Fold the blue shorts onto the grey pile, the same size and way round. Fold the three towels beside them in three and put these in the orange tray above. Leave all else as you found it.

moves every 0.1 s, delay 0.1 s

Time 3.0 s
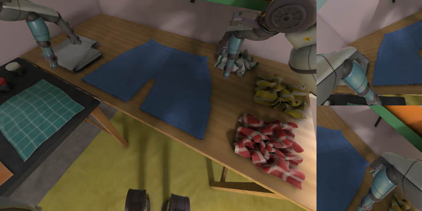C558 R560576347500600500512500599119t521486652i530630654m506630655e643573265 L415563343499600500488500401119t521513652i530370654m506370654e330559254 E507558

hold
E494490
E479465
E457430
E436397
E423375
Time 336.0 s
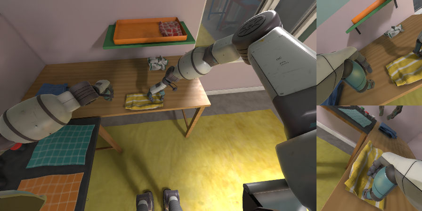C554 R493683394501600501400501494044t521526653i530590655m506592654e575548346 L421644368498598518511518402024t521464653i530420655m505420655e342594251 E494554

Rt502519495i500488497m500492498
Rt501507499i500494499m500495500
R501502500t499498502i500500501m500498501
R501503500t499494503
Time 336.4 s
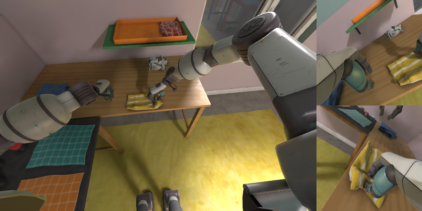C554 R493684394500600500400500494012t523547648i530577652m506583652e575549345 L421644368498598518511518402024t521464653i530420655m505420655e342593251 E494554

Rt499494502i500502501m500499501
R501504500t499494502i500502501
R501505500t499494502i500502501
Ri500502501m500500501
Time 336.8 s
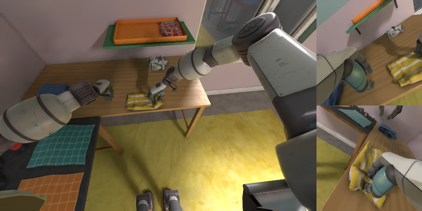C554 R493684394500600500400500494017t522543651i530578653m506582653e575549346 L421644368498598518511518402024t521464653i530420655m505420655e342593251 E494554

Rt499493502i500503501m500501501
R502504500t499491502i500505501m500503501
Rt499489502i500506501m500504501
Rt500490501i500506501
Rt500490501i500505501m500503501
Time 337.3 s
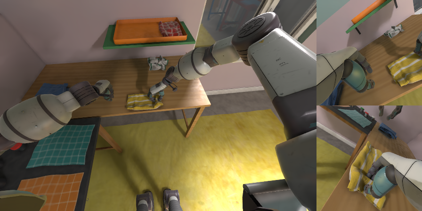C554 R493683394500600500400500494024t521538652i530582654m506583654e575549346 L421644368498598518511518402024t521464653i530420655m505420655e342594251 E494554

Rt500496501i500500501m500500501
Rt500502500i500499500
R501504499t501511498i500494498m500498499
Rt502518496i500490497m500496499
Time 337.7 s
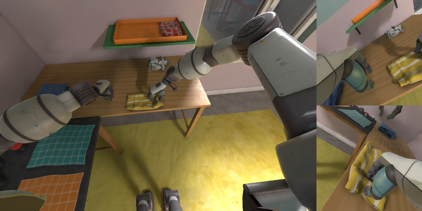C554 R493683394500600500400500494030t521533653i530583655m506584654e575549346 L421644368498598518511518402024t521464653i530420655m505420655e342594251 E494554

Rt502521494i500488496m500494498
R500503500t502521493i500487496m500493498
Rt501516495i500489497m500493499
R501503500m500495499
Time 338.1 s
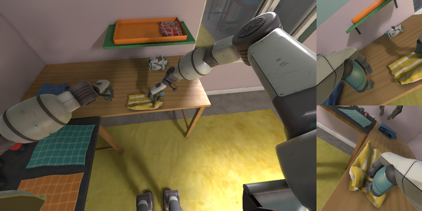C554 R493684394500600500400500494003t523552648i530573652m506578652e575549345 L421644368498598518511518402024t521464653i530420655m505420655e342593251 E494554

R501504500t501514495i499488497m500495499
Rt501513495m500494498
Rt500509497i500490497m500495499
Rt500506498i500492498m500497500
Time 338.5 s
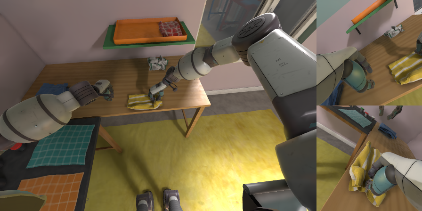C554 R493684394500600500400500494002t523553649i529573653m506576652e575549346 L421644368498598518511518402024t521464653i530420655m505420655e342593251 E494554

R501505500t500508498i500491498m500496500
Rt501513495i500488496m500494498
Rt501517494i500486495m500493498
R501505499t501519492i500485494
R501504499m501493497
Rt501519492i499484494
hold
Rm500493497
hold
Rt502520492
hold
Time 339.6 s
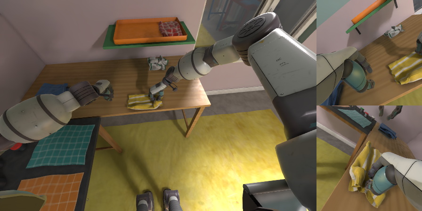C554 R493683394500600500400500494001t523552650i529572653m506574653e575549346 L421644368498598518511518402024t521464653i530420655m505420655e342593251 E494554

Rm501492497
Ri500483494
hold
Rm500492497
R500500501500500500500
R500499500t501521491i499483493
R501498499
R500494499500500499500i499482493m500492497e505497499
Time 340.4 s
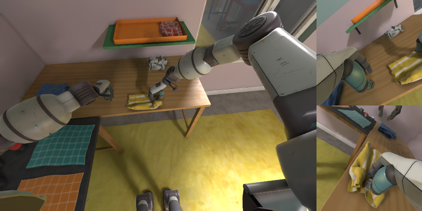C554 R493683394500600500400500494000t523552650i530572654m506573653e576548345 L421644368498598518511518402024t521464653i530420655m505420655e342593251 E494554

R499487499e508495498
R497481500e509492498
R496476501e509488498
R495475500e510489498
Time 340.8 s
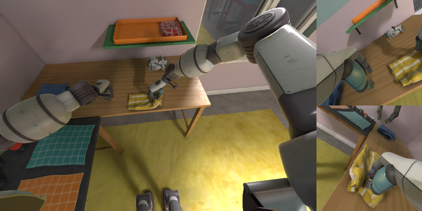C554 R492677394501600501400501494000t523552650i529572654m505573654e578546345 L421643368498598518511518402024t521464653i530420655m505420655e341593251 E494554

R495476500499502501500
R494475500499503502500
R495476501500505502500
R494476501500505502500
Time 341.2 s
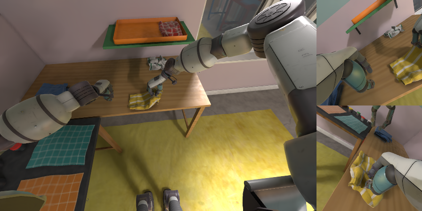C554 R490667394499600500400499497000t523552650i529572654m505573654e582540344 L421643368498598518511518402024t521464653i530420655m505420655e341593251 E494554

R493477501500505502500
R492476501500505502500
R491476502500505502500
R491476502500505503500
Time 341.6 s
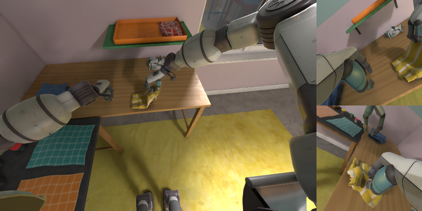C554 R487657394497600501400497505000t523552650i529572654m505573654e583533343 L421643368498598518511518402024t521464653i530420655m505420655e341593251 E494554

R490477502500505503500
R490479501500505502500
R491480502500505502500
R492484501500504501500
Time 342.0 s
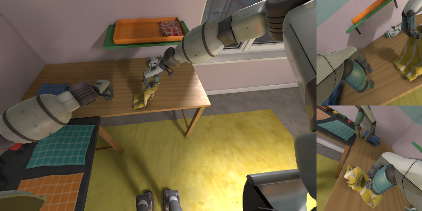C554 R483648395493600501401493512000t523552650i529572654m505573654e583526342 L421643368498598518511518402024t521464653i530420655m505420655e341593251 E494554

R494488502500503501500
R496493501
hold
R500500500
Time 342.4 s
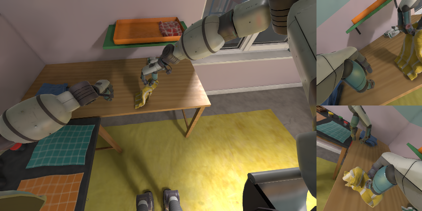C554 R481643396492600501401492515000t523552650i529572654m505573654e583522342 L421644368498598518511518402024t521464653i530420655m505420655e342593251 E494554

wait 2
R499494501500502501500
R499487502500505502500
R498478503501507503500
R498473503501509503500
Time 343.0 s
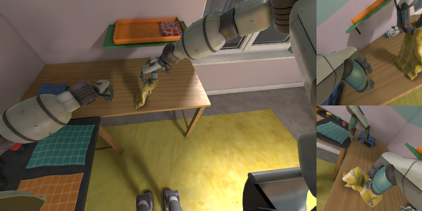C554 R481642396491600502402491517000t523552650i529572654m505573654e584520341 L421644368498598518511518402024t521464653i530420655m505420655e342593251 E494554

R497467505501511503500
R497463506501512504500
R497461505501513504500
R498462505502513505500
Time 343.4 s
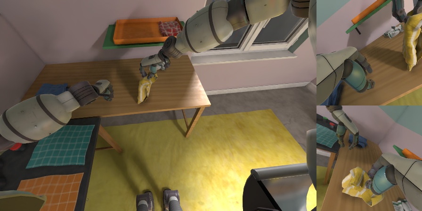C554 R479630398487599504405487529000t522552650i529572654m505573654e585510339 L421643368498598518511518402024t521464653i530420655m505420655e341593251 E494554

R497460506502513505500
R498461505502513504500
R498460506503513504500
R499460506504513504500
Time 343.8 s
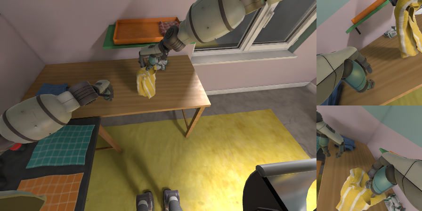C554 R478613401482598510414479547000t522552650i529572654m505573654e585496334 L421644368498598518511518402024t521464653i530420655m505420655e341593251 E494554

R500462505505513505500t503521491
R501461505505513505500e496469484
R503462506505513505500e493467483
R502460507505513504500e493469483
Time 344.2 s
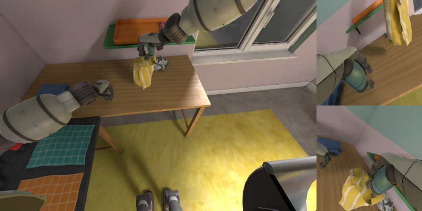C554 R478597403478595520426470560000t522552650i529572654m505573654e585484328 L421644368498598518511518402024t521464653i530420655m505420655e342593251 E494554

R503462507504513504500m501492496
R503461507504513504500
R503461508505513504500e497477484
R502462507505513504500e500482486
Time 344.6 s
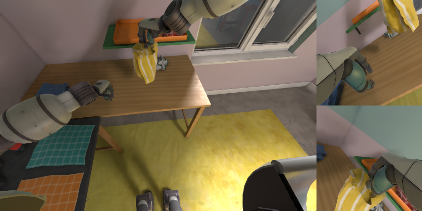C554 R479581407476593529440462570000t522552650i529572654m506573654e583472321 L421643368498598518511518402024t521464653i530420655m505420655e342593251 E494554

R502461507505513504500e503487488
R502461507506513503500e506491490
R501462507506512503500e507494492
R501462507506511502500e507498495
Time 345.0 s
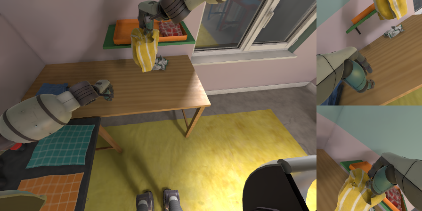C554 R480565410477589540456454577000t522552650i529572654m506573654e585467316 L421644368498598518511518402024t521464653i530420655m505420655e342593251 E494554

R501460508506511502500e510502497
R501462508505511501500e512506500
R500460508506511502500e510508502
R501462508506511502500e510510504
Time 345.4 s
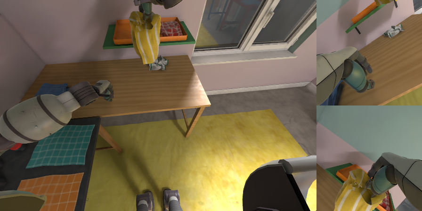C554 R480552413481585548468448579000t522552650i529572654m506573654e589467314 L421644368498598517511517402024t521464653i530420655m505420655e342593251 E494554

R500463508506511502500e508513507
R500462508505511501500e505513508
R500465508505510501500e499504504
R501471507505508501500e491495500
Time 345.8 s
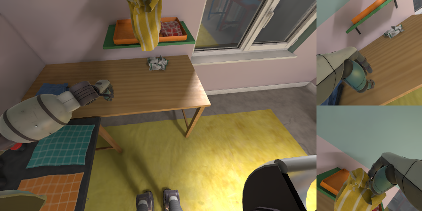C554 R481534417488580558483440579000t522552650i529572654m506573654e592471316 L421644369498598518511518402024t521464653i530420655m505420655e342593251 E494554

R500477505504506501500
R499481503503505501500
R500491502
hold
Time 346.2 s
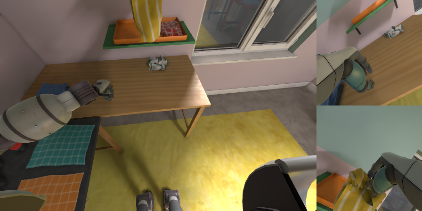C554 R482523420492577563491437577000t521552650i529572654m506573654e589469316 L421644368498598518511518402024t521464653i530420655m505420655e342593251 E494554

R501499501501501500500
hold
hold
R499500499
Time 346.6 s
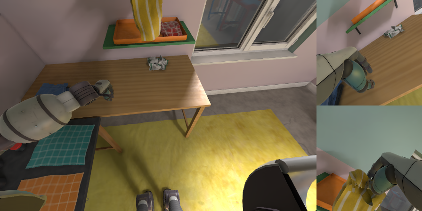C554 R482522420493577564493436576000t521552650i529572654m506573654e588468316 L421644368498598518511518402024t521464653i530420655m505420655e341593251 E494554

hold
hold
hold
hold
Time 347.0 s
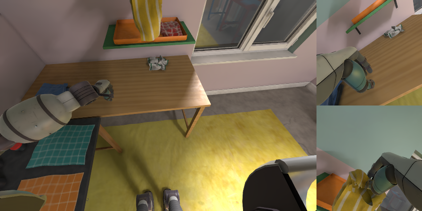C554 R482522420493577564493436576000t521552650i529572654m506573654e588468316 L421644368498598518511518402024t521464653i530420655m505420655e342593251 E494554

hold
hold
hold
hold
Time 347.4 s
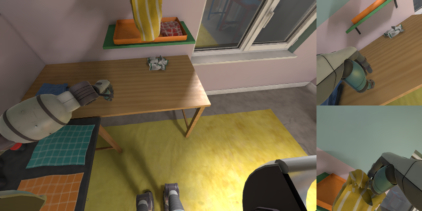C554 R482523420493577564493436576000t521552650i529572654m506573654e588468316 L421644368498598518511518402024t521464653i530420655m505420655e342593251 E494554

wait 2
B502500500
B511498500
B526496501
B542494502
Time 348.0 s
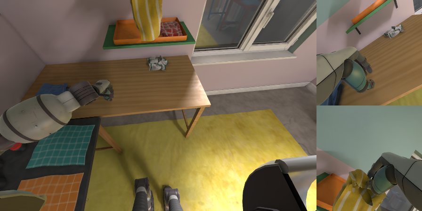C554 R482522420493576564493436576000t521552650i529572654m506573654e588469317 L421643369498598518511518402024t521464653i530420655m505420655e342594252 E494554

B554492502
B561491502
B563491502
B559492502
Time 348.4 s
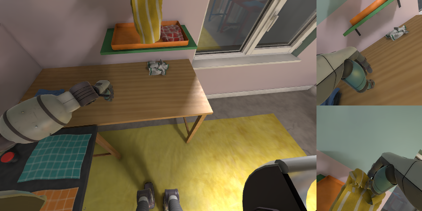C554 R482522420493576564493436576000t521552650i529572654m506573654e588469320 L421644369498598518511518402024t521464653i530420655m505420655e342594255 E494554

B549493501
B536494501
B520497501
hold
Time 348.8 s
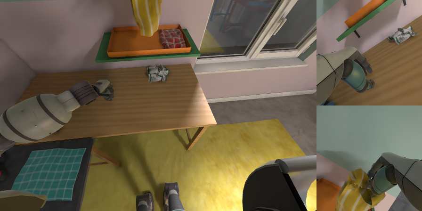C555 R482523420493577564493436577000t521552650i529572654m506573654e588468314 L421644368498599517511517402024t521464653i530420655m505420655e342593250 E494555

hold
hold
hold
hold
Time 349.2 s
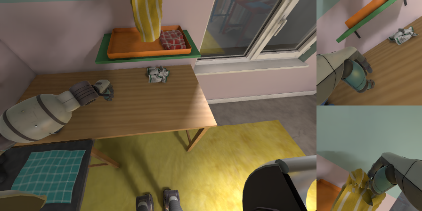C554 R482522420493576564493436576000t521552650i529572654m506573654e588468317 L421643369498598518511518402024t521464653i530420655m505420655e342593252 E494554

hold
hold
hold
hold
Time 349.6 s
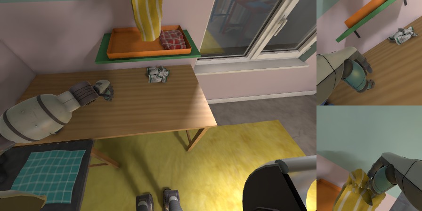C555 R482523420493577564493436576000t521552650i529572654m506573654e588468315 L421644368498598517511517402024t521464653i530420655m505420655e341593250 E494555

hold
L500500500
hold
hold
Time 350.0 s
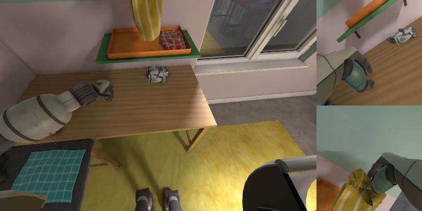C554 R482522420493577564493436576000t521552650i529572654m506573654e588468316 L421644368498598518511518402024t521464653i530420655m505420655e342593252 E494554

hold
hold
hold
hold
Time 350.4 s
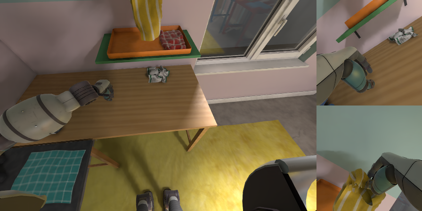C554 R482523420493577564493436576000t521552650i529572654m506573654e588468316 L421644368498598518511518402024t521464653i530420655m505420655e342593251 E494554

hold
hold
hold
hold
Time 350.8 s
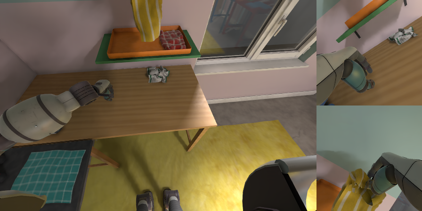C554 R482523420493577564493436576000t521552650i529572654m506573654e588468316 L421644368498598518511518402024t521464653i530420655m505420655e342593251 E494554

hold
hold
hold
hold
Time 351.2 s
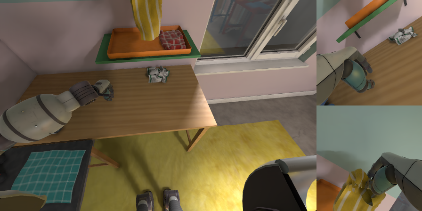C554 R482522420493577564493436576000t521552650i529572654m506573654e588468316 L421644368498598518511518402024t521464653i530420655m505420655e342593251 E494554

hold
hold
hold
hold
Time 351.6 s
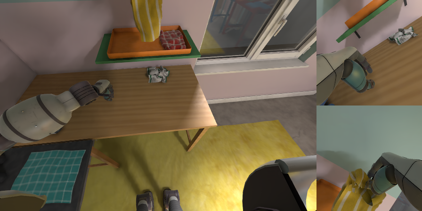C554 R482523420493577564493436576000t521552650i529572654m506573654e588468316 L421644368498598518511518402024t521464653i530420655m505420655e342593251 E494554

hold
hold
hold
hold
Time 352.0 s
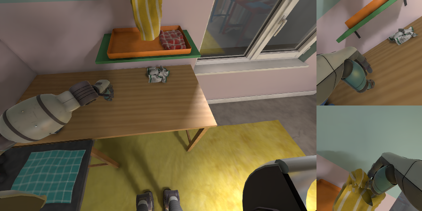C554 R482523420493577564493436576000t521552650i529572654m506573654e588468316 L421644368498598518511518402024t521464653i530420655m505420655e342593251 E494554

hold
hold
hold
hold
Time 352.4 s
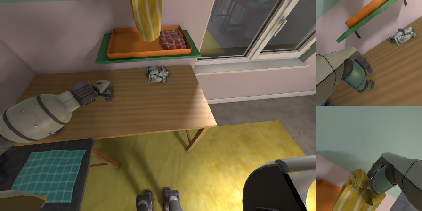C554 R482523420493577564493436576000t521552650i529572654m506573654e588468316 L421644368498598518511518402024t521464653i530420655m505420655e342593251 E494554

hold
hold
hold
hold
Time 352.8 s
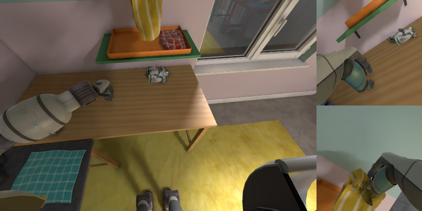C554 R482523420493577564493436576000t521552650i529572654m506573654e588468316 L421644368498598518511518402024t521464653i530420655m505420655e342593251 E494554

hold
hold
hold
R499500506
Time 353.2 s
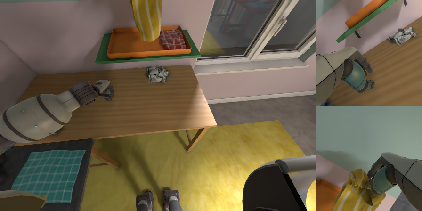C554 R482523420493577564493436576000t521552650i529572654m506573654e588468316 L421644368498598518511518402024t521464653i530420655m505420655e342593251 E494554

R499500513
R498502522
R497503529e489507510
R496504535e485508512
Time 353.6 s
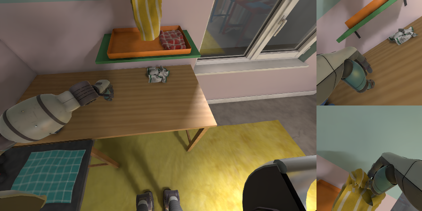C554 R481523423493577564492436576000t521552650i529572654m506573654e587470318 L421644368498598518511518402024t521464653i530420655m505420655e342593251 E494554

R495503538e483509513
R495506540e483514516
R496505540e483515516
R496506540e481514515
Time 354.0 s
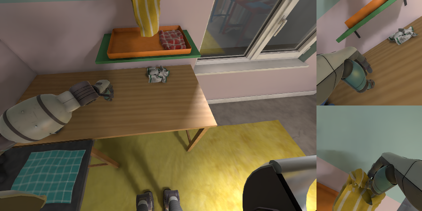C554 R480524437493577563492436577000t521552650i529572654m506573654e580474323 L421644368498598517511518402024t521464653i530420655m505420655e342593251 E494554

R497507540e481515515
R496507540e479517516
R496507540e483525519
R495508539e485532521
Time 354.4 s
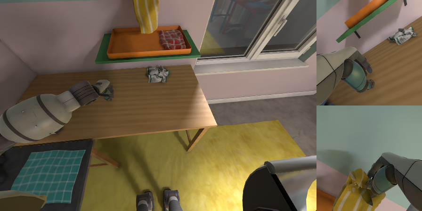C554 R478527455494577563492436577000t521552650i529572654m506573654e572480329 L421644368498598518511518402024t521464653i530420655m505420655e342593251 E494554

R496512539e483532520
R496511539e478526516
R496510539e474522514
R496511535
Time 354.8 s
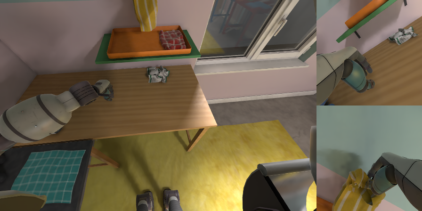C554 R476531470494577563492437577000t521552650i529572654m506573654e564491336 L421643368498598518511518402024t521464653i530420655m505420655e341593251 E494554

R496511530e479527513
R496507524e485527511
R499505518
R500507509
